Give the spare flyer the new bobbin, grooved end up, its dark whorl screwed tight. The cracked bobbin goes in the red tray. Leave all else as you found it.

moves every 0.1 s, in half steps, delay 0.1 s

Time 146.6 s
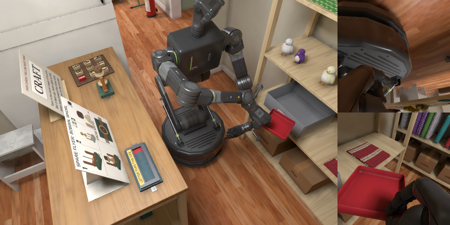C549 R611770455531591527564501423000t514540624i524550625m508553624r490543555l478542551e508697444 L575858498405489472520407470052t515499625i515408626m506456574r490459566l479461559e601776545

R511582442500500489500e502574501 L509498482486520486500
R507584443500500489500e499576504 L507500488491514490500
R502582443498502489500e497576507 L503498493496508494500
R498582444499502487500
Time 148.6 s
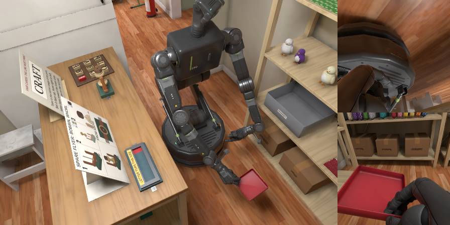C549 R573853415566575507519493402000t514540623i524550625m507553624r490543555l478542551e496767476 L576858495402495483509404475052t515499625i515408626m506456574r490459566l479461559e602774540

R413552493506542500500
R411548492507542503500
R408542489507540505500
R413534486507538505500
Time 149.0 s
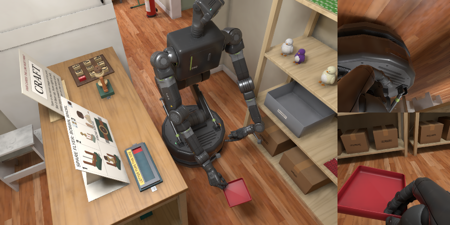C549 R554863413564576493491498400000t514540624i524550625m507553624r490543555l478542551e493772483 L576858495402495483509404475052t515499625i515408626m506456574r490459566l479461559e602774540

R430526488507532505500
R448516491505522504500
R472506496502512501500
R490500498500504500500
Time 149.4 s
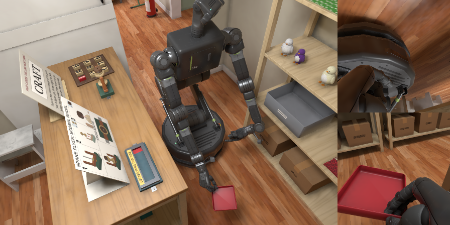C549 R543868411561578486475502403000t514540624i524550625m507553624r490543555l478542551e492774487 L576858495402495483509404475052t515499625i515408626m506456574r490459566l479461559e602774540

hold
hold
Rt502534482
hold
hold
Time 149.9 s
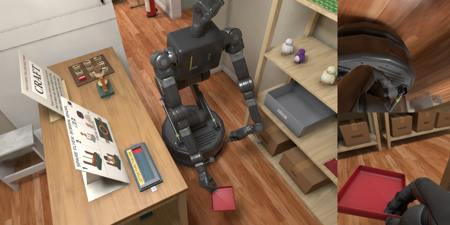C549 R543868411561578485474502403000t514540624i524550625m507553624r490543555l478542551e493774487 L576858495402495483509404475052t515499625i515408626m506456574r490459566l479461559e602774540

R502496501
hold
hold
hold
R499500502e498508506 L499502502e501508509
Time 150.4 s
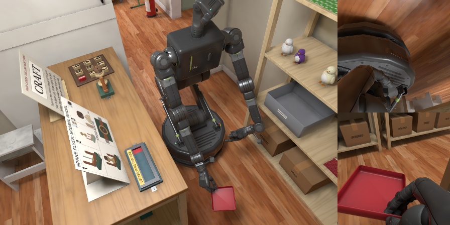C549 R543868411561578485474502403000t514540624i524550625m507553624r490543555l478542551e493774487 L576858495402495483510404475052t515499625i515408626m506456574r490459566l479461559e602774540

R499512504e498524512 L499512504e499522515
R498530506e499544521 L498528506e497542520
R499544504502500501500e500560523 L497542503e497558520
R499556504e499566515 L497552503502500501500e496564511
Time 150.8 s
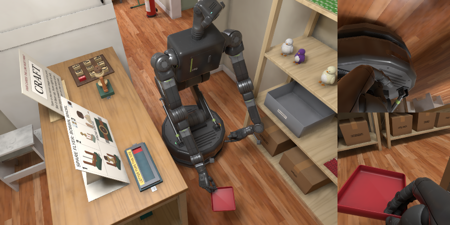C549 R543874412560579486474503403000t514540624i524550625m507553624r490543555l478542551e493781490 L576864496402495483510404475052t515499625i515408626m506456574r490459566l479461559e602781543

R499560502e499564504 L499558502e497562503
R499552502e501566515 L499550502e497564514
R499544502e504568529 L499544502e497566525
R499540502e507568533 L499542504e498566527
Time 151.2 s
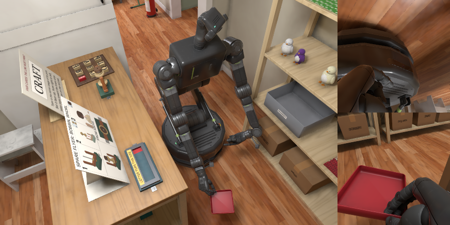C549 R543886412560579487474503403000t514540624i524550625m507553624r490543555l478542551e493795493 L576875497402494484510404474052t515499625i515408626m506456574r490459566l479461559e601795546

R497542501t503533482m498481488e508566529 L499542502500498500500e500564523
R498542499e510564525 L499542502e499564521
R497542501500500500500e512564526 L500542500e497562518
R500540500e501564520 L498542499e499562515
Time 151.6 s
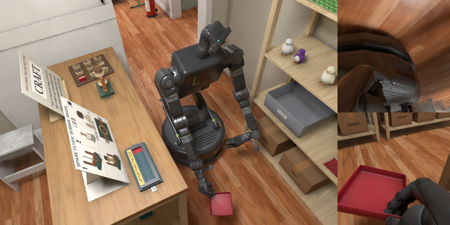C549 R543895412560579487474503403000t514540624i524550625m506552624r490543555l478542551e495808498 L576884497402495483510404474052t515499625i515408626m506456574r490459566l479461559e601808550

R500536500e497564520 L498538499e498560516
R500534500e497562518 L501536498e500560517
R501536498e498562516 L501538498e499560515
R501532496496500499500e494564515 L501536498e499560515
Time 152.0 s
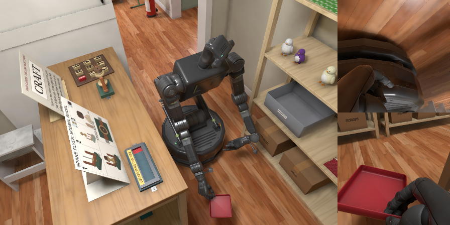C549 R543904412560579487474503403000t514540624i524550625m506552624r490543555l478542551e495821502 L576893496402495483510404474052t515499625i515408626m506456574r490459566l479461559e600820554

R504522495e493564519 L501526496498500499500e499560521
R504508495497500497500e489552517 L502512494e499548521
R502494494e489526507 L502500494496500499500
Re493504497
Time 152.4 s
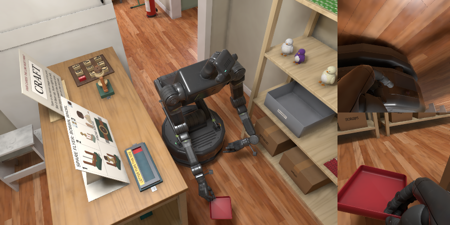C549 R543906411561578485474502403000t514540624i524550625m506552624r490543555l478542551e494831505 L576896495402495483509404475052t515499625i515408626m506456574r490459566l479461559e600830558

R500496500498500499500
L497502503501500503500
hold
L500500500
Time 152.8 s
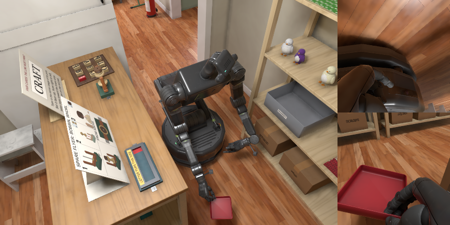C549 R543906411561578485474502403000t514540624i524550625m506552624r490543555l478542551e493831505 L576896495402494483510404475052t515499625i515408626m506456574r490459566l479461559e600829558

R490510503501502503500 L501496492499494502500
R478526507506504507500e497502492 L503492482500486504500
R467544513508504512500e493502489 L502488473502482507500
R458554516508506514500 L503486469502480507500
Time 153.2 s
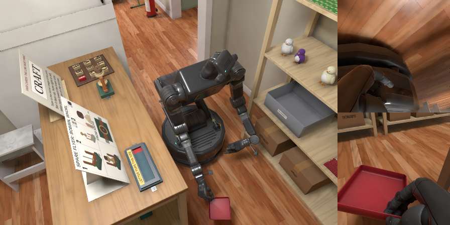C549 R540911412557581487472504404000t514540624i524550625m506552624r490543555l478542551e493831504 L577895492403492475514404476052t515499625i515408626m506456574r490459566l479461559e599830557

R455556522508506514500 L504486467502478507500
R454556525508506512500 L504488467501478509500
R455554528507508511500 L504488467501478509500e503500499
R453552529504508512500 L504486467502478507500e506500502
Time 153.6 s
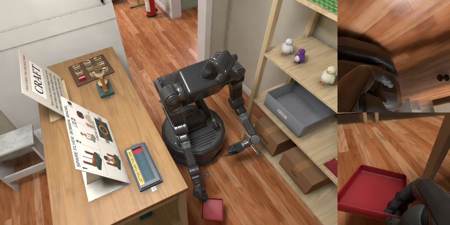C549 R530923417549586489467507406000t514540624i524550625m506552624r490543555l478542551e495831503 L578892484409486461524405478052t515499625i515408626m506456574r490459566l479461559e598830556

R451548533502510511500 L504486472502478507500
R447546531500510511500 L504488474502480507500
R445542533498512512500 L501492481500488504500e500500500
R440538529493514512500 L501496492501494503500
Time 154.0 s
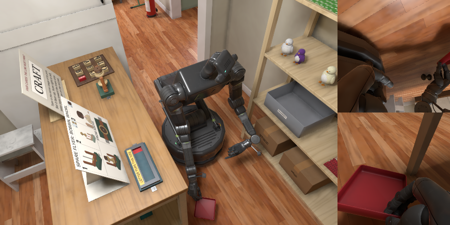C549 R519933423541590486460504408000t514540624i524550625m506552624r490543555l478542551e499830502 L579890478415483449530407480052t515499625i515408626m506456574r490459566l479461559e597830557

R437530530489516511500 L500498500
R433522524487516512500e493500489
R427514517485518511500e479504492
R422508515485520511500e473504492
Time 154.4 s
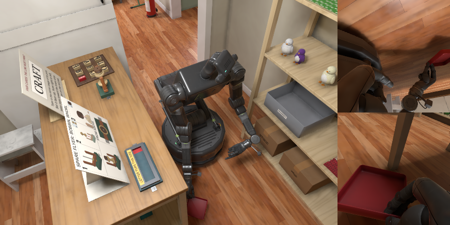C549 R505939428531591474450493414000t514540624i524550625m506552624r490543555l478542551e498830500 L579890478416483449531407480052t515499625i515408626m506456574r490459566l479461559e598830557

R422502513485520511500e472504496
R424496510484520513500e470504495
R423492507484520513500e470504495
R425488506485520511500e472504496
